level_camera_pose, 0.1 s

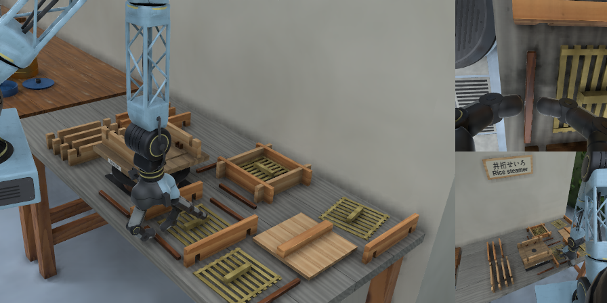R -127 818 1093, 8 99 7, 77 -11 63, 15, tips 0 -22 157, 30 121 160, 0 17 159, -30 122 160. Base. Camera 847, 3 46 89, 100 -6 0
R468704523508599507577489563015t500500500i500500500m500500500r500500500 B500500500

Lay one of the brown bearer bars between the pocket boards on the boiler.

R468708523508599507576489564017t500501500i500504497m500503501r500504497
